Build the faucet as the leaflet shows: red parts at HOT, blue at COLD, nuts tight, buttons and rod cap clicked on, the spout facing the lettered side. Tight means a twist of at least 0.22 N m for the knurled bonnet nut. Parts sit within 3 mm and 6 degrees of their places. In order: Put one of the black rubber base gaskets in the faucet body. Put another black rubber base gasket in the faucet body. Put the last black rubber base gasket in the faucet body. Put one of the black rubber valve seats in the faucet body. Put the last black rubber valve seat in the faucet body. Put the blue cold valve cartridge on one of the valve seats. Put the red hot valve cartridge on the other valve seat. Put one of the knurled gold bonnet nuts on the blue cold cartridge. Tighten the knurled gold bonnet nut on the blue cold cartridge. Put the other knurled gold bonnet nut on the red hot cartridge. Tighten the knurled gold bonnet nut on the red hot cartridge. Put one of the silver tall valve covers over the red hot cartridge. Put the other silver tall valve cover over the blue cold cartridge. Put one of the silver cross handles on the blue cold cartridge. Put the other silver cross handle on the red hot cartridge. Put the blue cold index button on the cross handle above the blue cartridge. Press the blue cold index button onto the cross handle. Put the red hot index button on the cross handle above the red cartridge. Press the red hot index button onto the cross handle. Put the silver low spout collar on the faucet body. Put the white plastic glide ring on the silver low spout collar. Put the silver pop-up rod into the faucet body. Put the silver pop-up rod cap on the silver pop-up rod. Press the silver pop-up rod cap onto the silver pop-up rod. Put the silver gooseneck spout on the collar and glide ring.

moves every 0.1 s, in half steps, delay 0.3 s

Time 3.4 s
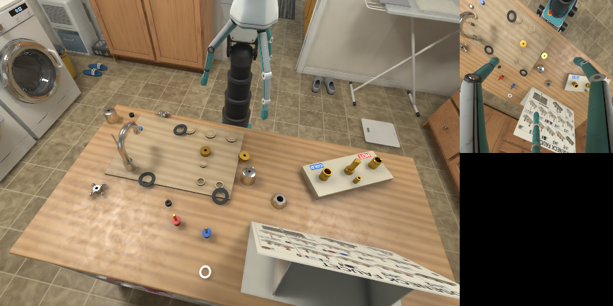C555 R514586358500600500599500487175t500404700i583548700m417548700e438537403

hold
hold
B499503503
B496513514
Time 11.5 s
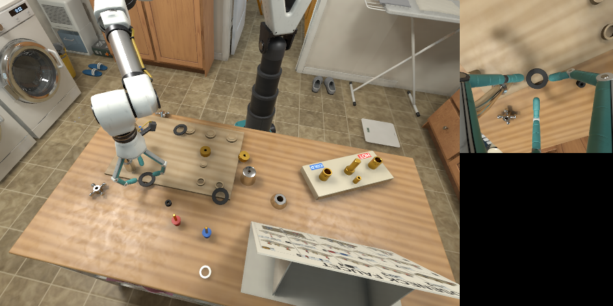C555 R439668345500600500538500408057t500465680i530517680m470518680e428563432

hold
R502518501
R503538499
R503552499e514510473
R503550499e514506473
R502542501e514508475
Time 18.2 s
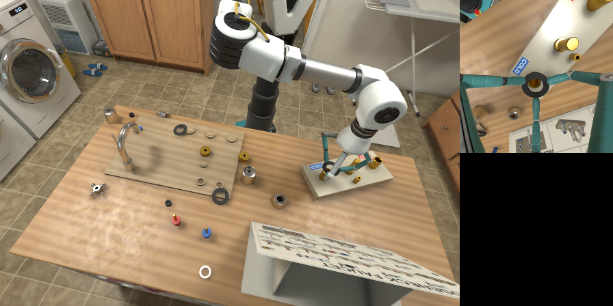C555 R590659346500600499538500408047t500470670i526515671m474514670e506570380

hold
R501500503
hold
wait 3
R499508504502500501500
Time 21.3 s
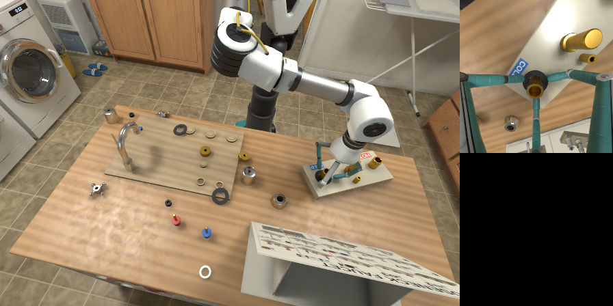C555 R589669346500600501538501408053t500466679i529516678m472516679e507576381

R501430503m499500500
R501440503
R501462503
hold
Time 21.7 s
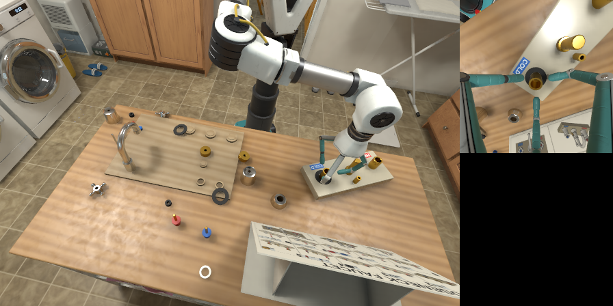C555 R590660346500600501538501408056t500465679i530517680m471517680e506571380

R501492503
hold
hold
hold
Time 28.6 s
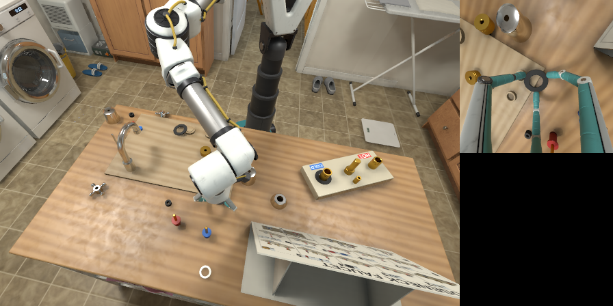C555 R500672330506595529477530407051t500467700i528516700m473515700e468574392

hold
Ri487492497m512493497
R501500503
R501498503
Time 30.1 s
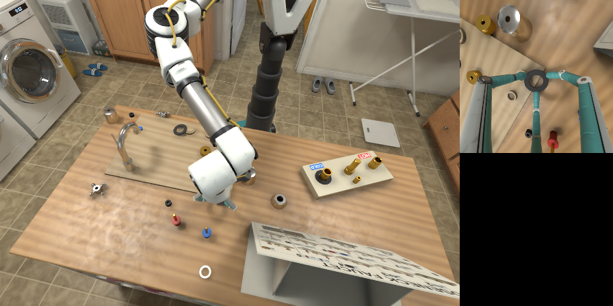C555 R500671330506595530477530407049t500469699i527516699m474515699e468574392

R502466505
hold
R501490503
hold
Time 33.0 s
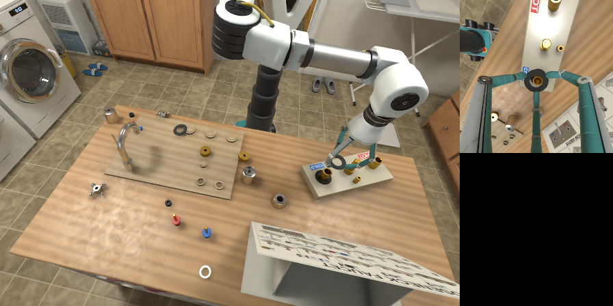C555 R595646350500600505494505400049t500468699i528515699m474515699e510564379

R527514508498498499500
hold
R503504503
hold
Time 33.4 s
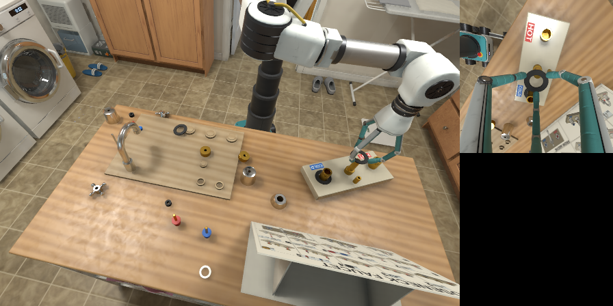C555 R612645353500600501496501400049t500468699i527515699m474514699e524564380

R500500504
hold
hold
Ri488490497m512492497
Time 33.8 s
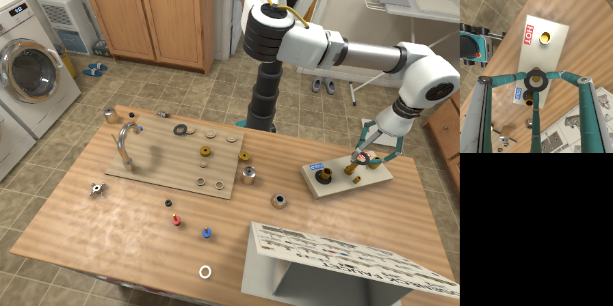C555 R613646353500600501497501400049t500468699i527515699m474514699e525565380

R501500503
hold
hold
hold
R501524503e506504500
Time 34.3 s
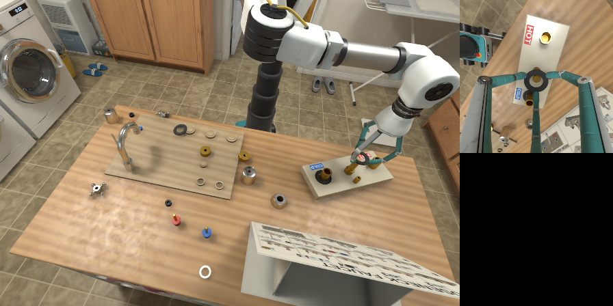C555 R613646353500600501497501400049t500468699i527515699m474514699e525565380

R501550503499500502500e509522504
R501576503e513536505
R502584501e512546507
R502574501
R501554503500500500500
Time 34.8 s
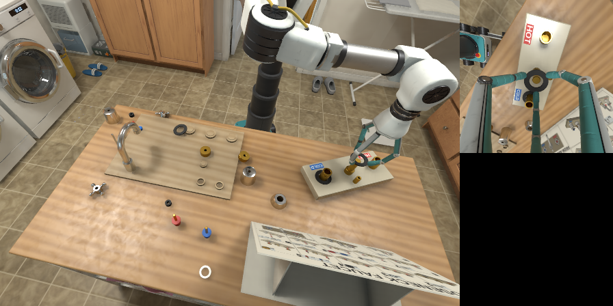C555 R613650353500600501497501400049t500468699i527515699m474515699e526566380

R501538503
R501530503
R501520503
hold
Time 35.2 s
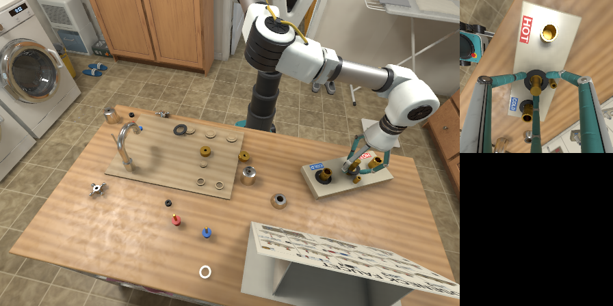C555 R613662353499600501497501400049t500468699i527515699m474515699e528572381

hold
hold
hold
R501498503t500508498i491493498m509495498
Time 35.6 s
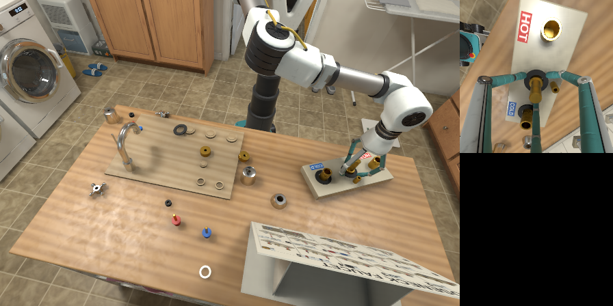C555 R613666353499600501497501400049t500468699i527515699m474514699e528574382

R501496503t500503499i497498499m503498499
R501492503t500499500i501500500m499500500
R501490503t500499500i501501500m499501500
R501490503t500498500i501501500m498501500
R501492503t500498500i502501500m498501500
Rt500495500i504502500m495503500
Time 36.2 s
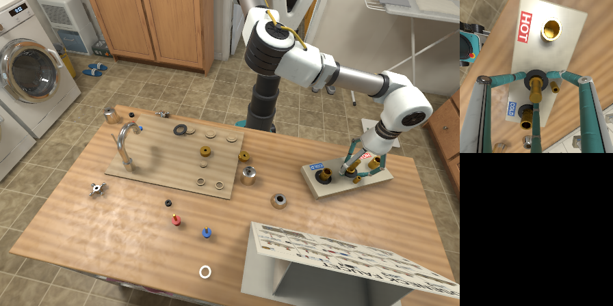C555 R613666353499600501497501400052t500467699i529516699m473515699e528574382

Rt500496500
Ri503502500
hold
hold
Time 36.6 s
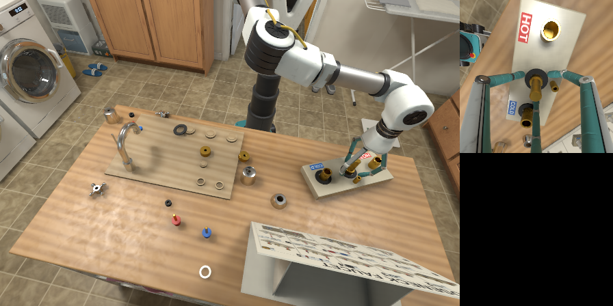C555 R613665353499600501497501400059t500463699i531517699m469517699e528574382

R501470503t500499500m498501500
R499440504
R494400504500498500500e482446491
R482380508500496500500i501501500
R448392519499494497500
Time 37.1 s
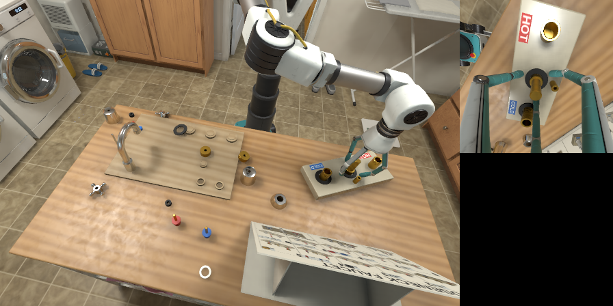C555 R613663353499600501497501400064t500461699i533519699m467519699e528574381

R411422530499490497500
R377462541500488496500
R361488543500486496500e347492508
R356506545500484496500e343500519
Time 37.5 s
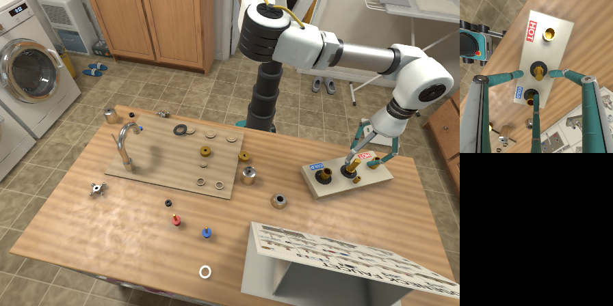C555 R609646354500600500499500400066t500461699i534519699m466519699e523565380

R354514547500482496500e340502531
R355514547500482496500e345506541
R355516549501484496500e343506553
R355514547501484496500e347504563
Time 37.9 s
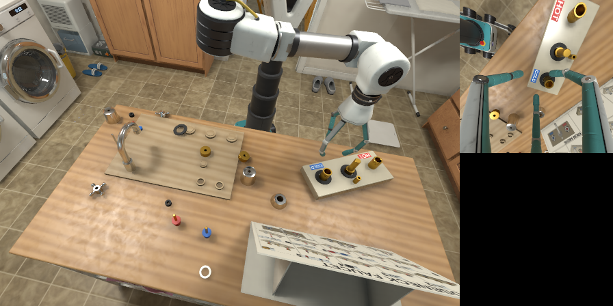C555 R587644361503600499507499400066t500461699i534519699m466519699e499562380

R355514547502484494500
R355514547500482496500
R355514547500482496500
R355516547500482496500
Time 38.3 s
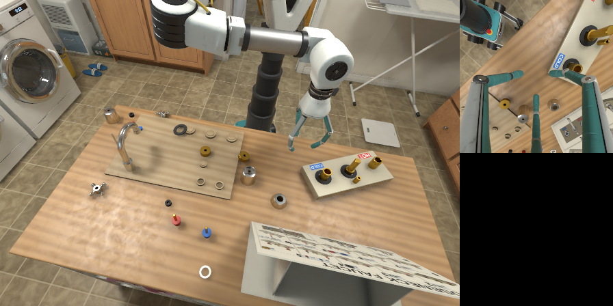C555 R564647368507600499517498401066t500461699i534519699m466519699e474563388

R355514547500484496500
R355514547500484496500
R355514547500484496500
R356514545498482495500
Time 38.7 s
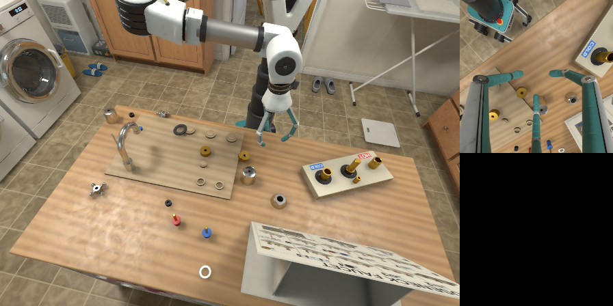C555 R541650375510599499526497404066t500461699i534519699m466519699e450564403

R356514545498482495500
R355514547498482495500
R355514547500484496500
R355514547500484496500
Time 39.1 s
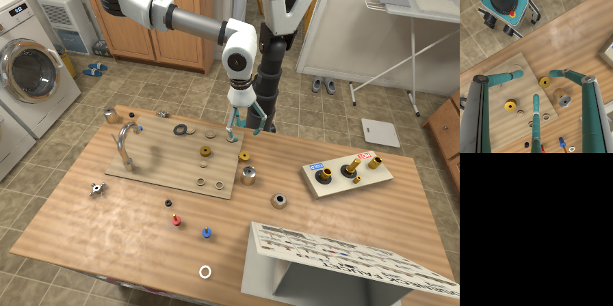C555 R517652383514599500535495406066t500461699i534519699m466519699e432563425

R356514545500484496500
R356514545500484494500e471480641
R356514545500484494500
R359512544498484495500
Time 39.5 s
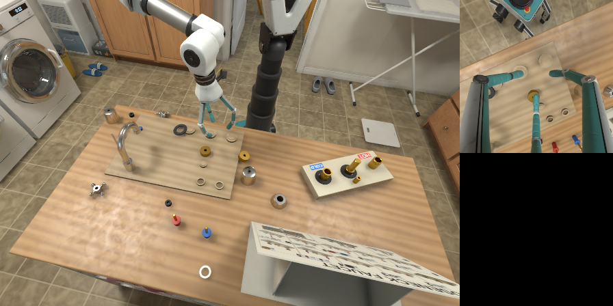C555 R494655390517599500543493410066t500461699i534519699m466519699e421559450

R368516543498484495500
R396522535499486497500
R433530524e500498534
R467526513
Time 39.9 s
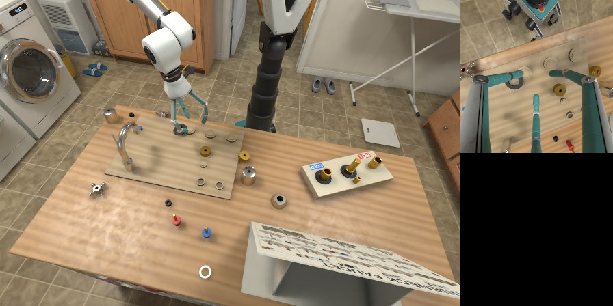C555 R471657397520598501551491414066t500461699i534519699m466519699e418555471

hold
R497504501
hold
hold
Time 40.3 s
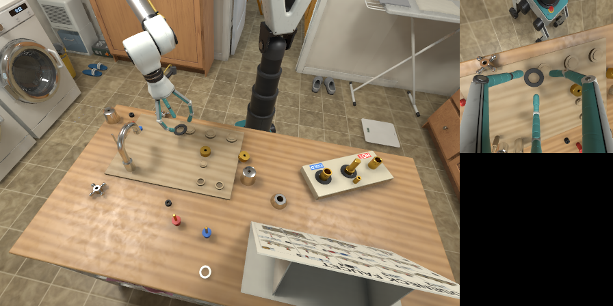C555 R460662401522598502555490417066t500461699i534519699m466519699e418554480

hold
hold
R504496500
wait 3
R502498501
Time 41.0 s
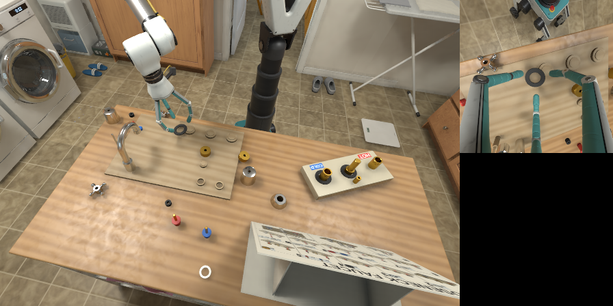C555 R459662401521598502555490417066t500461699i534519699m466519699e418554479

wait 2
R502520501
R502540501
R504552500
R504546500
R506530500
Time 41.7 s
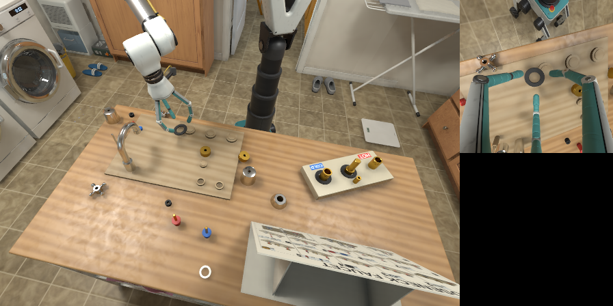C555 R460663400521598502555490417066t500461699i534519699m466519699e418554479

hold
hold
Ri500500501m499501501
hold
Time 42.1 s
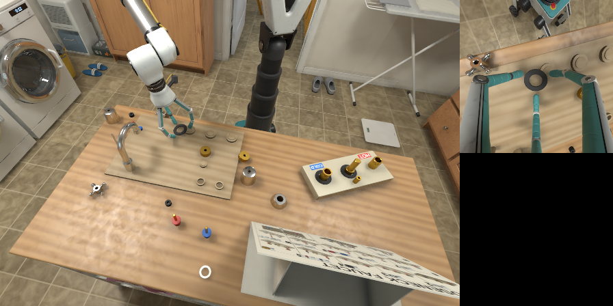C555 R460670400521598503555490417066t500461699i534519699m466519699e417554474

hold
Rt500505500i495498500m504498501
Rt500511500i491495500m509495501
Rt500512501i489494500m510495501
Rt500512500i489494500m510494500
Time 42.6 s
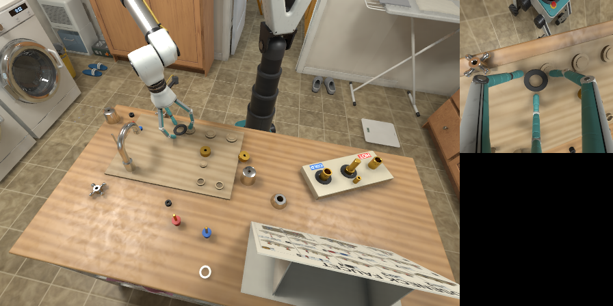C555 R460671400521598502555490417065t500461699i534519700m466519699e417554474

Rt500501499i497498499m501499499
R503500503t500505498i492494497m507495498
R503498503t500509497i487491495m513492496
R501496503t500511497i485490495m515491496
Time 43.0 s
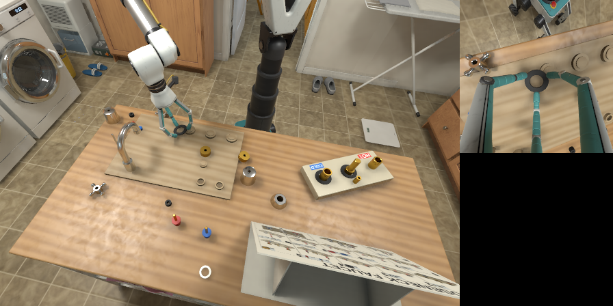C555 R460671400521598502555490417050t500470700i527517701m472516700e417554474

R501494503i486492496
R501494503
R502492501
R504490501
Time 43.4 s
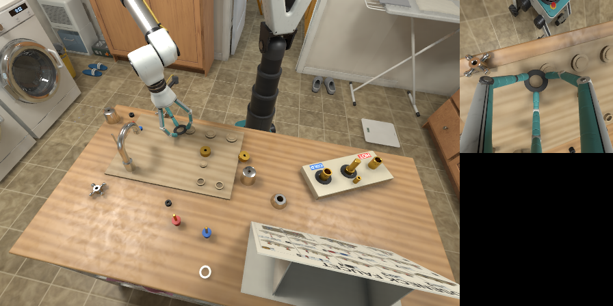C555 R460670400521598502555490417045t500474698i526514699m473515699e417554474

R502484501
R502474501
R501466503
R504458501e500504523
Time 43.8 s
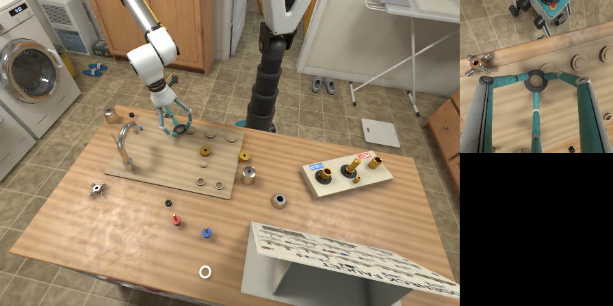C555 R460670400521598502555490417043t500474698i523513698m473515699e417554475

R504462501e500504517
R502474501
hold
hold
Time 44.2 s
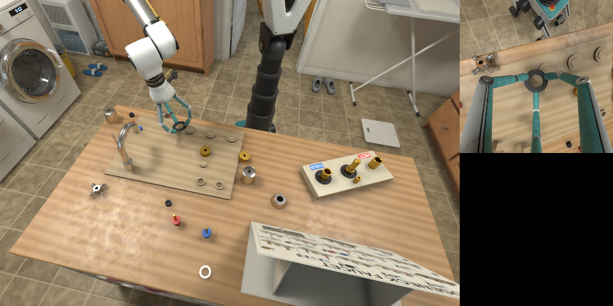C555 R460665400521598502555490417043t500474698i523513698m473515699e418553477

hold
R522484498
R546472492499500502500
R584464483
R612466477501498503500
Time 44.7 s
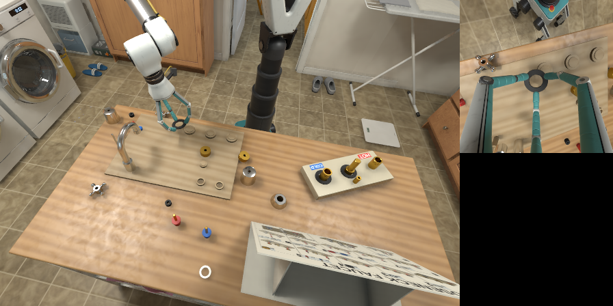C555 R460662400521598502555490417043t500474698i523513698m473515699e418554479

R633466472503498503500
R643466469
R644466470503500503500
R644466470501500503500
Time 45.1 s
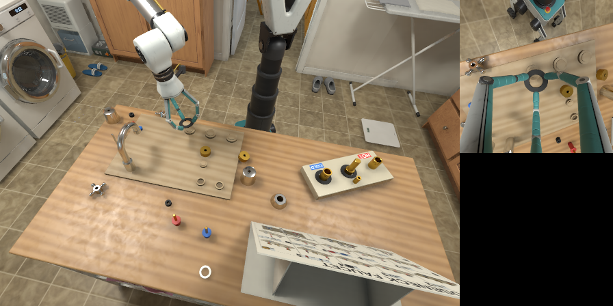C555 R470658398520598502555490417043t500474698i523513698m473515699e417554474

R644466470503500503500
R646466470501500503500
R646466470501500503500
R646466472501500503500
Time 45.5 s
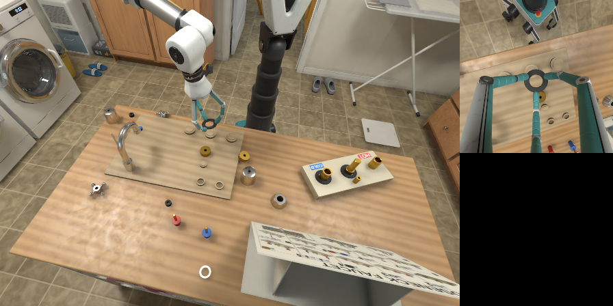C555 R492653393518598504556493417043t500474698i523513698m473515699e420557455

R644466470501500503500e576508364
R644466470501500503500
R644466470502500505500
R644466472
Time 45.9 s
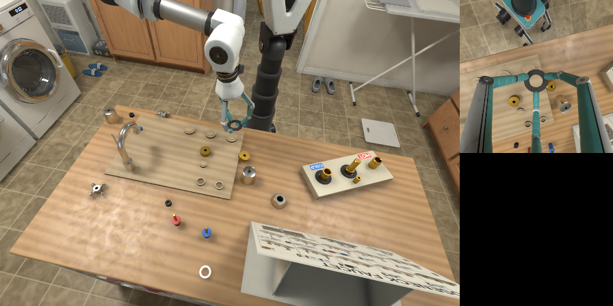C555 R515648387516599505556495417043t500474698i523513698m473515699e428561432

R646466472
R646466472501498503500e619490398
R644468472501498503500
R646470472501500503500
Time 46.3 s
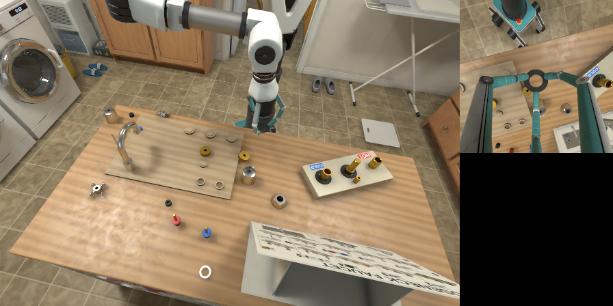C555 R538643382514599507556498417043t500474698i523513698m473515699e444561410

R646476470501500503500
R646482470501500503500
R646490470501500503500
R648498471501500503500e648498454
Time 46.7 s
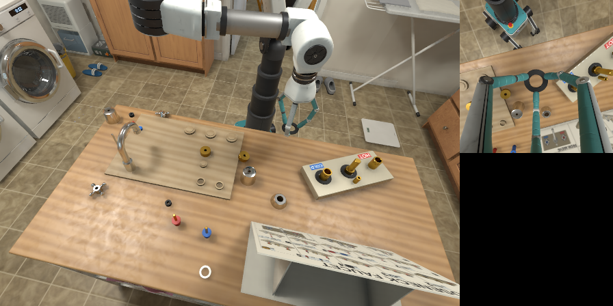C555 R561638377512599508556500417043t500474698i523513698m473515699e464560393

R646508470500500504500e651500464
R646516470500500504500e651506475
R644524472e649514485
R643532474501500503500
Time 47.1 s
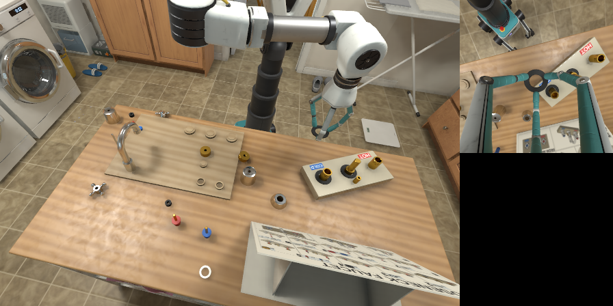C555 R584637372510599509556502417043t500474698i523513698m473515699e488560383

R641536473
R639540472501500503500
R637540471
R628540474499500502500
